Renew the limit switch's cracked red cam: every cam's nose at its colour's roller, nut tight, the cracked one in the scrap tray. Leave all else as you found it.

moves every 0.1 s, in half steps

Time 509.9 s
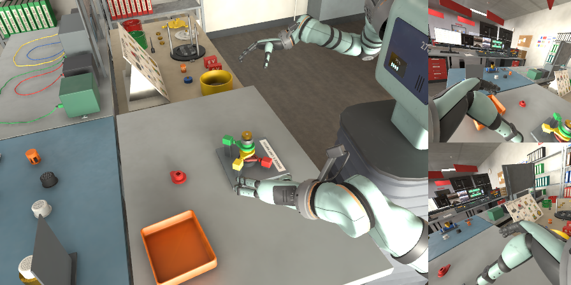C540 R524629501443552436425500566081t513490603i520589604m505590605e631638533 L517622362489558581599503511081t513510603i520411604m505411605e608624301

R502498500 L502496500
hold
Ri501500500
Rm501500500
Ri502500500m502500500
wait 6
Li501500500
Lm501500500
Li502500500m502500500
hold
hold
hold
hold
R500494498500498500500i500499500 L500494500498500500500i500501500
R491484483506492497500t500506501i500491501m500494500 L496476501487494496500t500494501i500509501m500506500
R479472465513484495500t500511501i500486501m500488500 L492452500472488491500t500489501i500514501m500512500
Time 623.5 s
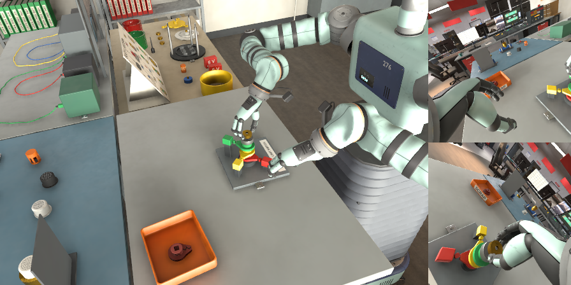C540 R514657442502600500408502461022t513523604i519558605m505557604e526623528 L532641389486592537593500536049t513492605i520430606m505430606e614611330

R500498502502612502500t502515496i499491498m500493498
R500496502502592502500t501505499i500497500m500498500
R501496504500562502500t500500499i500501500m500501500
R501498504500512502500t500499500i500502500m500502500e500500490
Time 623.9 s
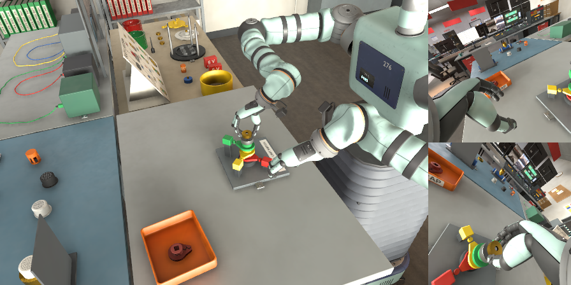C540 R514657442500600500401500517026t513521604i520559605m505558605e524608512 L532641388486592537593500536049t513492605i520430606m505430606e614611330

R501498504500462500500t500499500i500502500m500502500
R501498504500420498500t500499500i500503500m500503500
R501498504500394498500t500499500
R501498504498386500500i500501500m500501500
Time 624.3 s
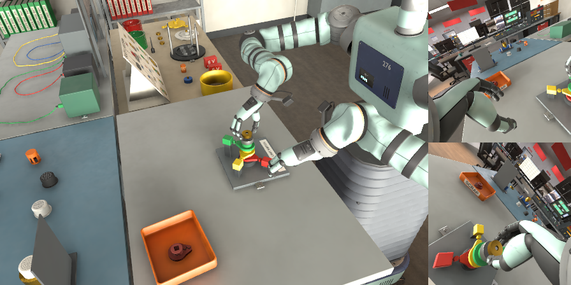C540 R514657443502600502411502455030t513520604i520562605m505561605e525623524 L532641389486592537593500536049t513492605i520430606m505430606e614611330

R501496504496384501500t500498500
R500496502496382501500t500497500m500501500
R500496500498382500500
R500496500498384500500e505520495
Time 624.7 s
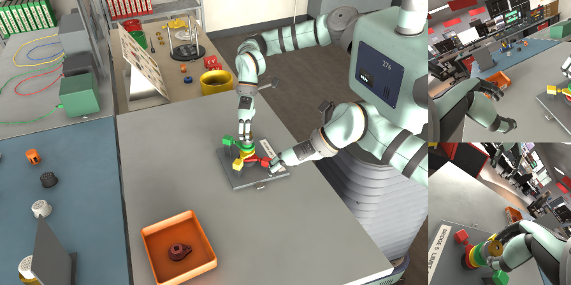C540 R514657443500600502469502405032t512517604i520562605m505562605e529630535 L532641389486592537593500536049t513492605i520430606m505430606e615611330

R500496500496384499500
R500496500496384499500
R500496500498384500500
R502496502498384500500
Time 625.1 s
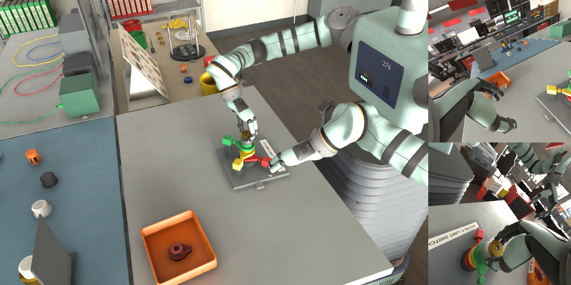C540 R513657443500600501563501422033t512517604i520562605m505562605e527631525 L532641389486592537593500536049t513492605i520430606m505430606e614611330

R504496501498388500500t500503500i500498500m500498500
R504496499500408502500t500505500i500495500m500496500
R502496502500438502500
R503496504500490502500t500504500i500498500m500498500
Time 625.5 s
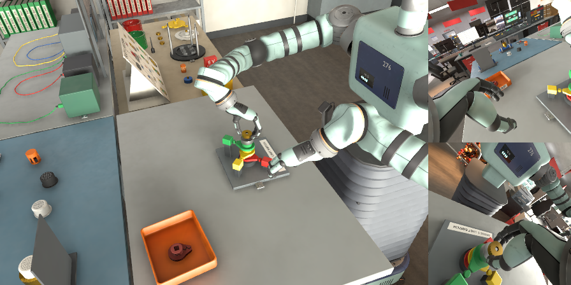C540 R514657442500600500595500469026t513520604i520558605m505559605e525624510 L532641389486592537593500536049t513492605i520430606m505430606e615611330

R503496504502540502500t502518495i499492498m500492498e503522526
R501498506502580500500t503531487i498485495m500486494
R501498504500604500500t504531486i498485495m500486494
R503498504500614500500t504527490
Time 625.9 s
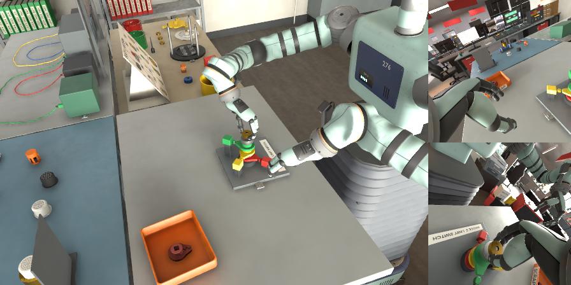C540 R514657443499600501558501418022t512524604i520557605m505558605e527630521 L532641389486592537593500536049t513492605i520430606m505430606e615611330

R503498504500618500500t504523492i499487496m499488496
R500498502500618502500t504518494i499490497m499490497e512506563
R500498502500616502500t503513496i499493498m500493498
R503498504498616500500t502509498i498495499m500495499
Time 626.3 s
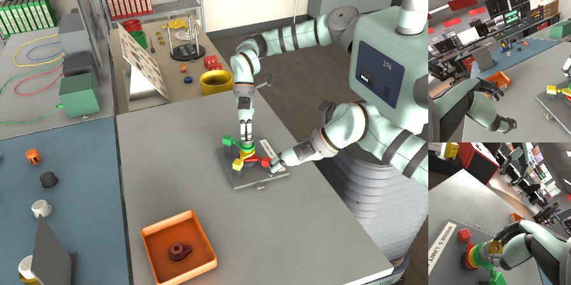C540 R514657443500600502472502404022t513523604i521558605m505558605e529630535 L533641389486592537593500536049t513492605i520430606m505430606e615611330

R502498502498616500500t501506498i499496499m501497499e492480491
R502498502500616500500t501504499m500497499
R502498502500616500500i499496499
R502498502500618502500t501508499i499494499m500495499
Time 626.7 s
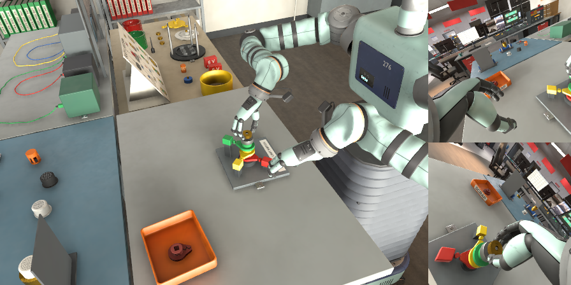C540 R514657442502600500408502461024t513522604i521558605m505558605e526623528 L532641389486592537593500536049t513492605i520430606m505430606e614611330

R502498502500614502500t501509498i499495499
R500496502500592502500t500503500i500498500m500499500
R501496504500562502500t500499500i500501500m500501500
R501496504500510500500t500499500i500502500m500502500
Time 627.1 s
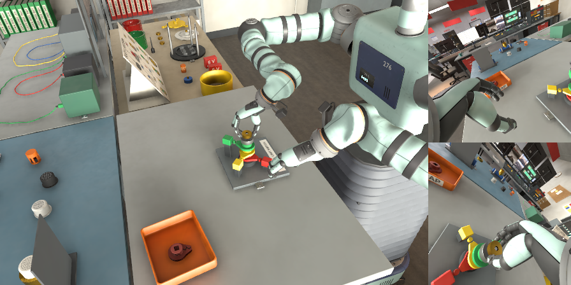C540 R514657442500600500401500517026t512520604i521559605m505559605e524608512 L532641389486592537593500536049t513492605i520430606m505430606e614611330

R501498504500460498500t500499500i500503500m500503500e501552535
R501498504500422498500t501498500i500503500m500503500
R501498504498396498500
R501498504498386500500i500501500
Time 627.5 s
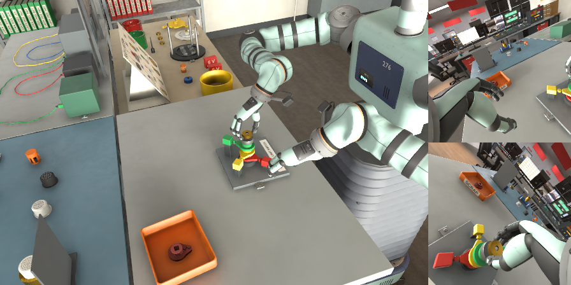C540 R514657443502600501411502455031t513519604i521562605m505562605e525623524 L532641389486592537593500536049t513492605i520430606m505430606e614611330

R501496504498382502500t500498500
R500496502496382501500i499501500
R500496500496382499500t500498500
R500496500496384499500e506520497
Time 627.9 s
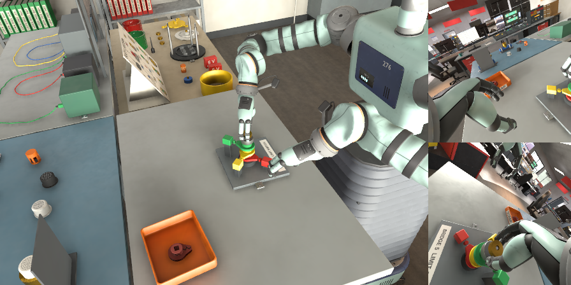C540 R514657443500600502479502402033t513517604i520563605m505562605e529630535 L532641389486592537593500536049t513492605i520430606m505430606e615611330

R498496502496384501500t500499500
R500496500498384500500m500501500e492504447
R502496500498384500500
R504496499498384500500
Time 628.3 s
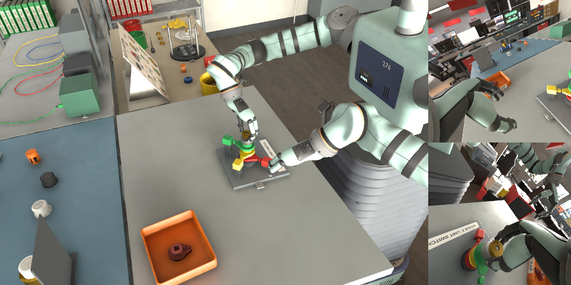C540 R513657443499600501554501416034t513516604i520563605m505563605e527631525 L532641389486592537593500536049t513492605i520430606m505430606e614611330

R502496500500388500500t500503500i500498500m500497500
R502496502500408500500t500505500i500495500m500495500
R502496502500434500500
R502496502500466502500t500504500i500498500m500498500
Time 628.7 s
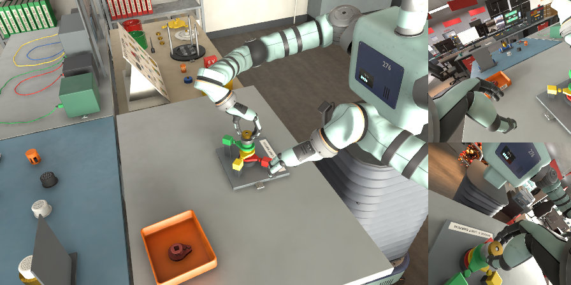C540 R514657442500600500596500470027t513520605i520559605m505559605e525624509 L532641389486592537593500536049t513492605i520430606m505430606e615611330

R503496504500490502500t501518495i499493498m500493497
Rt503530488i498486496m500487494
Ri498486496m500487495
R503496504500506500500t503526490
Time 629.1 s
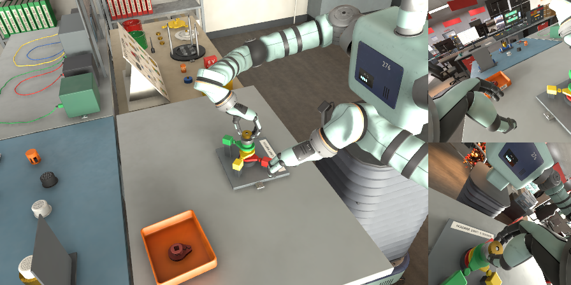C540 R513657442500600500597500475022t512523604i520558605m505558604e525623508 L532641389486592537593500536049t513492605i520430606m505430606e615611330

R503496504500526500500t503523492i499488497
R505496503500552500500t503519494i499490498m499490497
R503496504500582500500t502515495i499493498m499493498
R503496504500604500500t502511497i499496499m500495499e511540577
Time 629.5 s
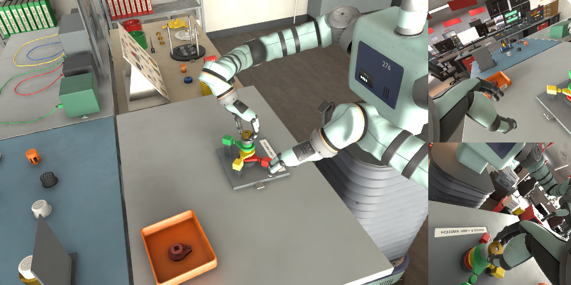C540 R514657443499600501574501433023t513523604i520558605m505558605e526627517 L532641389486592537593500536049t513492605i520430606m505430606e615611330

R503496504500614500500t501508498i499497499m500497499
R501498504500618500500t501505499i499498500
R501498504500616500500t501504499m500498499e510504561
R500498502500616500500t501505499i499496499m500496499
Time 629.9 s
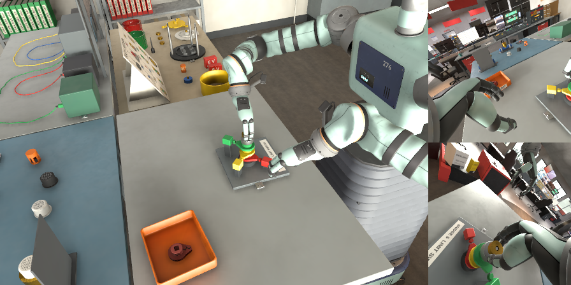C540 R514657443500600502495502400024t513522604i520559605m505559605e529631533 L533641389486592537593500536049t513492605i520430606m505430606e615611330

R500498502500616500500t502509498i499493499m500494499e499484516
R502498502500618502500t502513497i499492498m500492498
R503498504500618502500t502514496i499492498
R503498504498616502500t501513497
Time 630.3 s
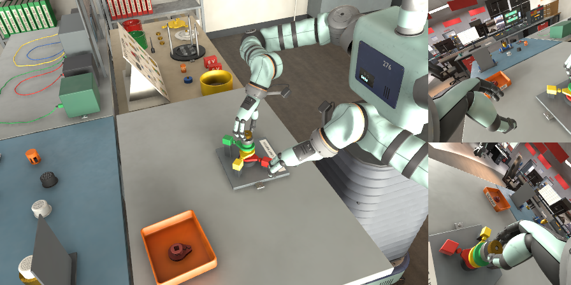C540 R514657443501600501426502433023t513523604i520559605m505558605e527625532 L532641389486592537593500536049t513492605i520430606m505430606e614611330

R502498502500616502500t501510497i499494498m500494498
R500498502502612500500t500507498i499495499m500496499
R500496502500592502500t500503500i500498500m500499500
R500496502500562502500t500501500i500501500m500501500
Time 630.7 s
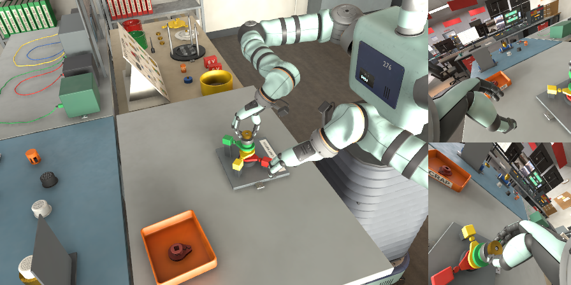C540 R514657442500600500401500512025t513521605i520559605m505558605e524611515 L532641389486592537593500536049t513492605i520430606m505430606e614611330

R501496504500512500500t501500500i500502500m500502500e500498490
R501496504500462500500t501499500i500503500m500502500
R501498504500420498500t501499500i500503500m500503500
R501498504498396498500t500498500i500503500m500503500
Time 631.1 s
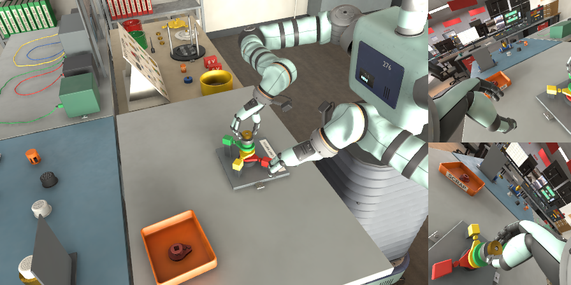C540 R514657442502600501403502475029t514520605i520562605m505561605e524618519 L532641389486592537593500536049t513492605i520430606m505430606e614611330

R501498504498386500500i500501500
R501496504498382502500t500498500
R500496502496382501500t500498500
R500498502496384499500
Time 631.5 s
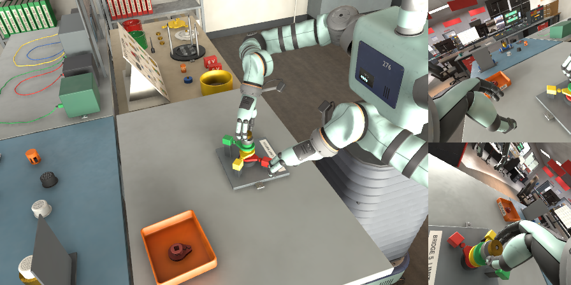C540 R514657443500600502458502409032t513518605i520562605m505562605e528629534 L532641389486592537593500536049t513492605i520430606m505430606e615611330

R500496500498384500500t499498500e506520497
R500496500498384500500
R502496500498384498500
R502496500498384498500
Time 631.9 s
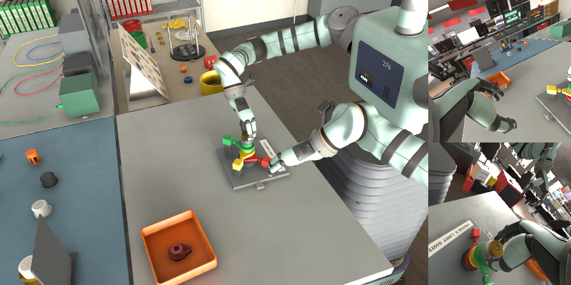C540 R514657443500600501533501406034t513516605i520562605m505562605e528631529 L532641389486592537593500536049t513492605i520430606m505430606e614611330

R502496500498382500500
R502496500498388500500t500503500i500498500m500497500
R502496500500408500500t500505500i500495500m500495500
R502496502500438502500t500505500
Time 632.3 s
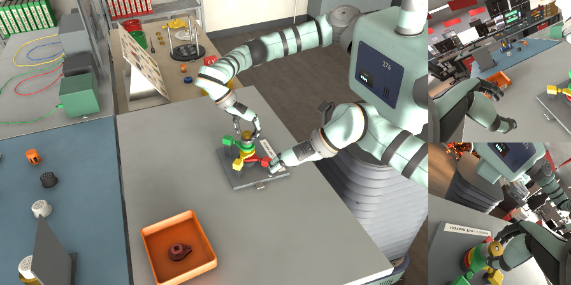C540 R513657442500600500592500460030t513518605i520561605m505560605e525625512 L532641389486592537593500536049t513492605i520430606m505430606e614611330

R503496504500490502500t500506499i500498500m500497499
R503496506502540502500t501517495i499493498m500492497e501522528
R501498506502580500500t503527490i498488497m499488495
R501498504500606500500t504525491
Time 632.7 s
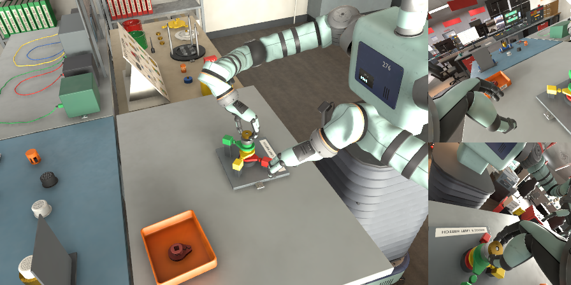C540 R513657443500600501574501433022t512523604i520558605m505558605e526628517 L532641389486592537593500536049t513492605i520430606m505430606e614611330

R503496504500616502500i498488497m500487496
R503498504500616500500t503520493i498488497m500488496e515516577
R502498502498616500500t502517495i499491498m500490497
R502498502500618500500t502512497i499493499m500493498e506492542
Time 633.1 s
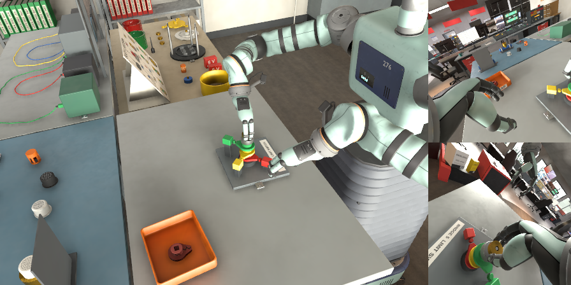C540 R514657443500600502495502400022t512523604i520558605m505558605e529630533 L533641389486592537593500536049t513492605i520430606m505430606e615611330

R503498504500618500500t501509498i499495499m500495499
R502498502500616500500t501506499i499497499m501496499
R500498502500616502500t501504499m500497499e486474462
R500498502500616502500t501503499i500498499
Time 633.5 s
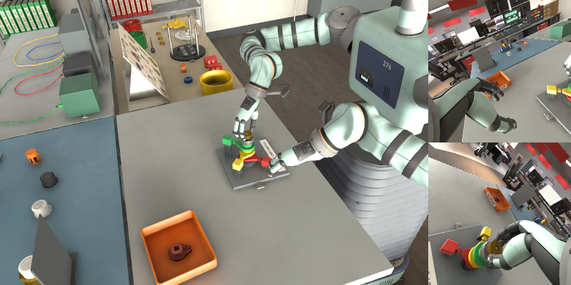C540 R514657443501600501426502433024t513522604i520559605m505558605e527625532 L532641389486592537593500536049t513492605i520430606m505430606e614611330

R502498502500618502500t501503499
R502498502500614502500
R500496502500592502500t500501500i499499500m500499500
R500496502500562502500t500500501i500501500m500501500
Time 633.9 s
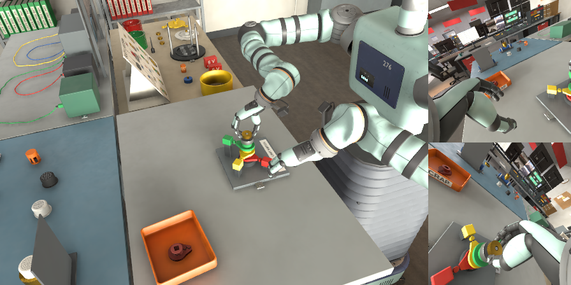C540 R514657442501600500401501513025t512520604i520559605m505558605e524611514 L532641389486592537593500536049t513492605i520430606m505430606e614611330

R501496504500510500500t500499500i500502500m500502500
R503496504500460500500t501499500i500503500m500503500
R503498504498422498500t501498499i500503500m500503500
R501498504498396498500m500503500
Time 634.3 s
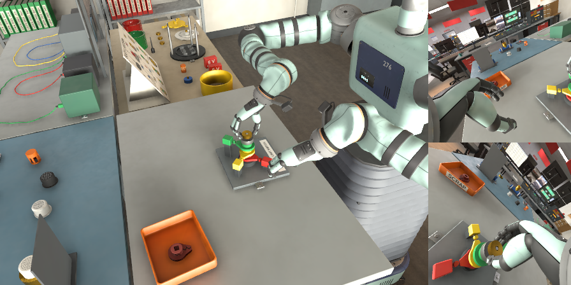C540 R514657442502600501403502476030t513519604i520562605m505561605e524617520 L532641389486592537593500536049t513492605i520430606m505430606e614611330

R501498504498386500500t500497500
R501496504498382500500e522558571
R500496502498382500500
R498496500496384501500
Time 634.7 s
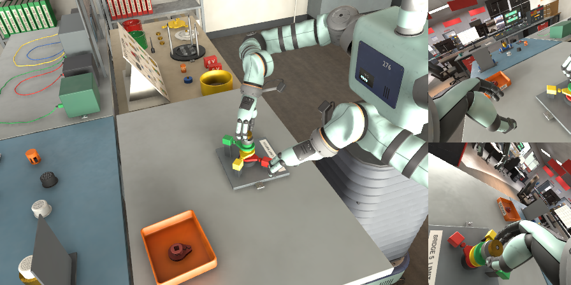C540 R514657443500600503458502409033t513517604i520563605m505562605e528629534 L532641389486592537593500536049t513492605i520430606m505430606e615611330

R498496500496384499500
R500496502498384498500e498514470
R502496500498384498500
R502496500498384500500
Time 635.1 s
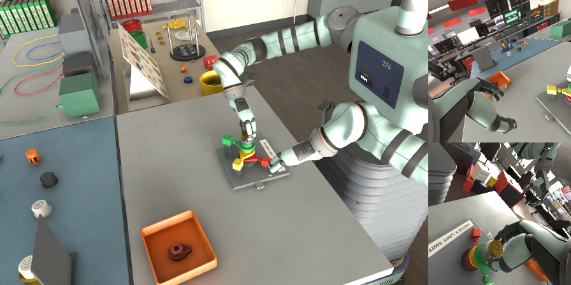C540 R514657443500600501544501410034t513516604i520563605m505562605e528631529 L532641389486592537593500536049t513492605i520430606m505430606e614611330

R502496500498384500500
R502496500498388500500t500503500i500498500m500498500
R504496499500408500500t500505500i500496500m500495500
R502496502500434502500
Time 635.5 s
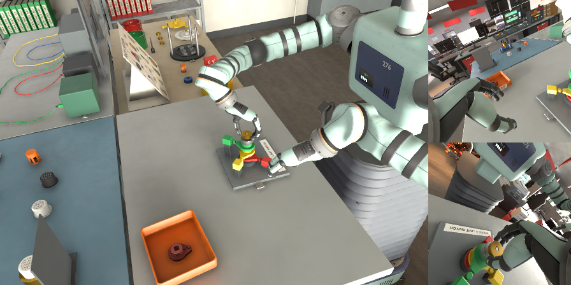C540 R514657442500600500594500465028t513519604i520560605m505559605e525625512 L532641389486592537593500536049t513492605i520430606m505430606e614611330

R503496504500464502500t500501500i500498500m501499500
R503496504t501512497i499495499m500495498
Rt502527490i498488497m500488495
Rt504537482i498483494m499483492
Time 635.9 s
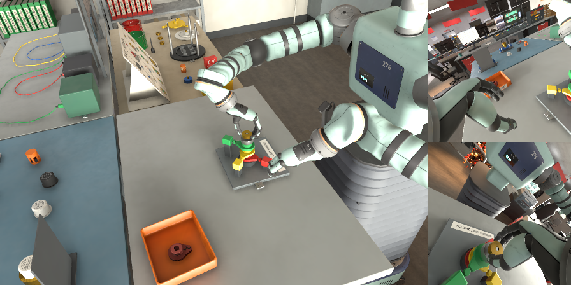C540 R513657443500600500597500475023t513523604i520558605m505558604e525623508 L532641389486592537593500536049t513492605i520430606m505430606e615611330

R502496502500504500500t504532485i498485495m499485493
R502496502500526500500t504530487m500484494
R505496503500552500500t503526490i498487496m500486495
R505496503500580500500t502521493i498490498m500490497e504536564
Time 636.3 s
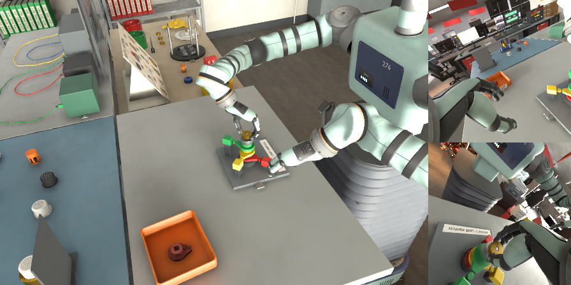C540 R514657443499600501586501449022t513523604i521557604m505557604e525625513 L532641389486592537593500536049t513492605i520430606m505430606e615611330

R503498504500604500500t502516495i499493499m500492498
R503496504500614500500t501512497i499495499m500495499
R501498504500616500500t501508498i499497499m501496499e514516575
R501498504500616500500t501506499i499498499m500497499
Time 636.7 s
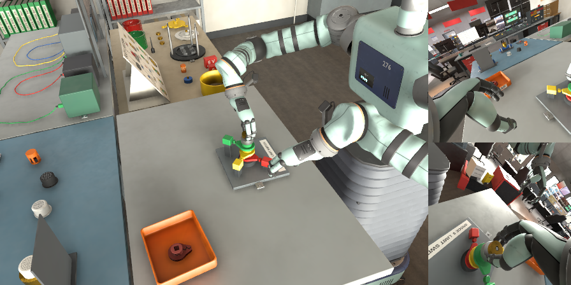C540 R514657443500600501516501401024t513522604i521559605m505559605e528631530 L532641389486592537593500536049t513492605i520430606m505430606e615611330

R500498502500616500500t501504499m500498499e506492542
R502500502500616500500t501505499m500496499
R503498504500616502500t501510497i499494499m500494498
R500498502500616502500t501517495i499491498m500491497e486472460
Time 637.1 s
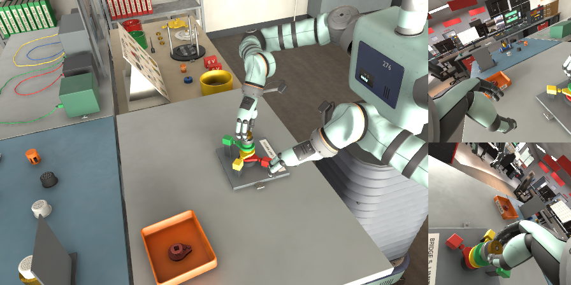C540 R514657443500600501434501425024t513523604i520559605m505559605e528626535 L532641389486592537593500536049t513492605i520430606m505430606e614611330

R500498502500618500500t502522493i498488497m500488496
R500498502500618500500t502522492i498488497
R500498502500612500500t501516495i498491498m499492497
R500496502500592502500t500506498i500497499m500497499
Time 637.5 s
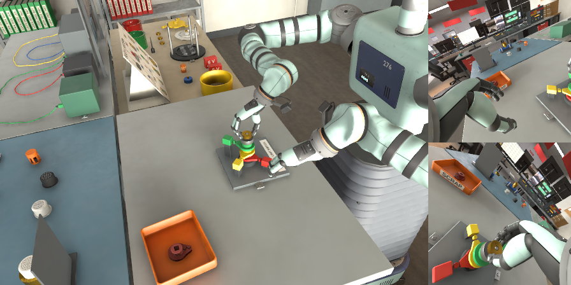C540 R514657442501600500400501500023t513522604i520558605m505557605e524615518 L532641389486592537593500536049t513492605i520430606m505430606e614611330

R500496502500562502500t500499500i500501500m500501500
R501496504500512500500t500499500i500502500m500502500
R501496504500462500500t501499500i500503500m500503500
R501498506500420498500t501499500i500503500m500503500
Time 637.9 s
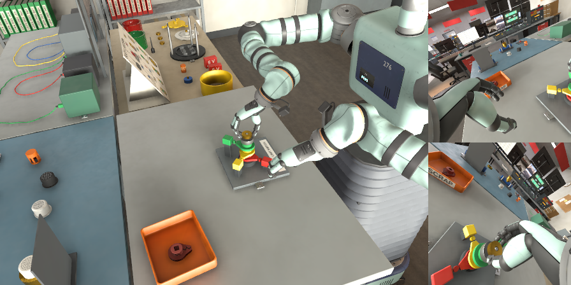C540 R514657442501600501400501495028t513520604i520560605m505560605e524612515 L532641389486592537593500536049t513492605i520430606m505430606e614611330

R501498506498396498500
R501498504498386500500t500498500
R500498502498382500500m500501500e522558569
R502496500496382501500t500498500
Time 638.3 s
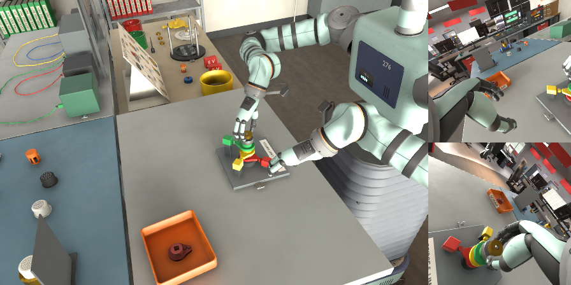C540 R514658443501600502439502421031t513518604i520562605m505562605e527627532 L532641389486592537593500536049t513492605i520430606m505430606e615611330

R500496500496384501500
R498496502498384498500
R498496502498384498500t500499500e498516470
R500496500496384499500
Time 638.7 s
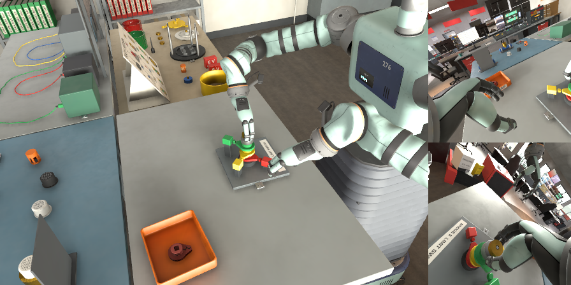C540 R514657443500600502512502401032t513517604i520562605m505562605e528631533 L532641389486592537593500536049t513492605i520430606m505430606e614611330

R502496500498384500500
R504494499498384500500
R504496499498388500500t500502500i500499500m500498500
R502496500500408500500t500504500i500496500m500496500
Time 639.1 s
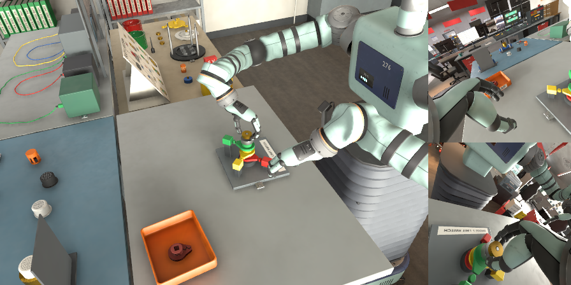C540 R513657443500600500588500453031t513518604i520562605m505561605e526627516 L532641389486592537593500536049t513492605i520430606m505430606e614611330

R502496502500438502500m500496500
R503496504500490502500t499503500i500496500m500497500
R503496504502540502500t500504499i499499500
R501498506502580500500t502521493i498491498m499491496
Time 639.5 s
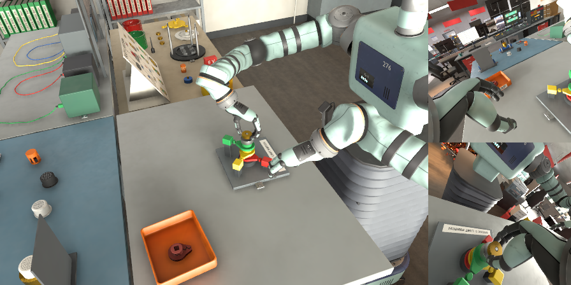C540 R514657442499600501586501449025t512521604i520558605m505559605e525625513 L532641389486592537593500536049t513492605i520430606m505430606e615611330

R501498506500606500500t505536484i498484495m499483493e510540582
R501498504500614502500t505536482i498482494m499482492
R503498504500616500500t505534483i498481493m500481492
R502498502498618500500t504529487i497483494m500483493e512502563
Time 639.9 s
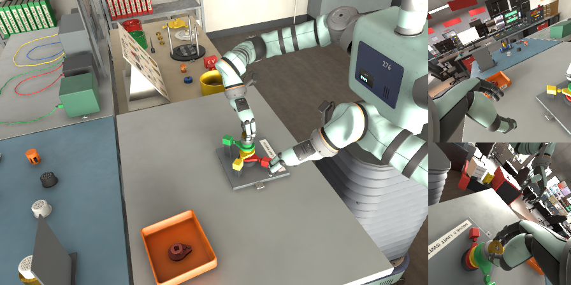C540 R514657443500600502517502401021t513525603i521558605m505558604e528630530 L532641389486592537593500536049t513492605i520430606m505430606e615611330

R502498502498618500500t503523491i498487496m500487495
R502498502500616500500t502517494i498491498m500491497e499484516
R502498502500616500500t502512497i498493499m500493498
R502498502500616502500t501508498i498495499m501495499
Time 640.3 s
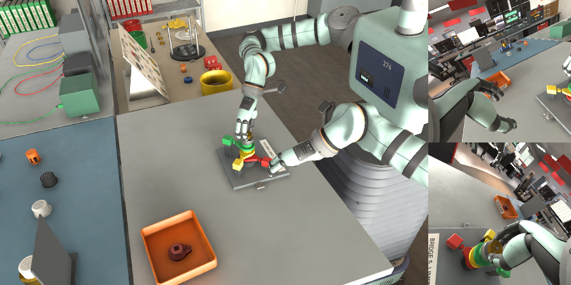C540 R514657443501600501434502425023t513523604i520559605m505558605e528627535 L532641389486592537593500536049t513492605i520430606m505430606e614611330

R500498502500616502500t501505499i499496499m500496499
R500498502500618500500t500504499i499497499m500497499
R502498502500614500500t500503500i499498500m500498500
R500498502500592502500t500502500i500499500m500499500
